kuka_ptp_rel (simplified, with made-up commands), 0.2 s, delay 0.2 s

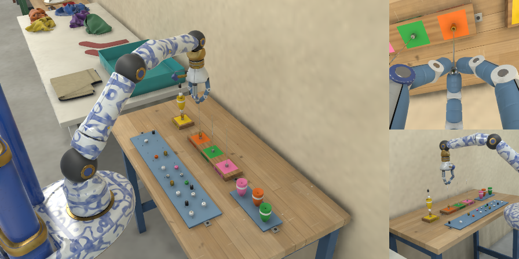R joints 0 40 9 59 -6 81 -22, 629 40 222, 0 0 -100, 87 49 0, 7, tips 0 -12 146, 10 6 146, -10 6 146. Torso joints 514. Base. Camera -287 -910 979, 56 60 -57, 71 -71 -5

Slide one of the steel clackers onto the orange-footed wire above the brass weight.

PTP_REL {A1 0.13, A2 0.46, A3 -0.08, A4 2.66, A5 -0.06, A6 -3.11, A7 0.08}
GRIP(0.0)
